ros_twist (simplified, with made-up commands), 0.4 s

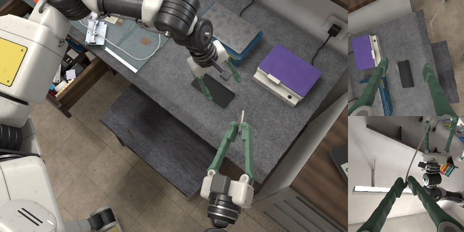R 615 64 735, 64 77 2, -65 55 -53, 9. L 693 249 531, 29 -28 -92, -96 -6 -29, 86. Camera 406 -79 1416, 12 32 -94, 91 -41 -2

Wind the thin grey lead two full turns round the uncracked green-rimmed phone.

right_twist: {linear: {x: 0.009, y: -0.006, z: -0.004}, angular: {x: -0.30, y: -0.15, z: 0.14}}
right_gripper: {position: 0.000}
left_twist: {linear: {x: 0.084, y: 0.094, z: -0.176}, angular: {x: 0.32, y: 0.61, z: 0.67}}
left_gripper: {position: 0.102}
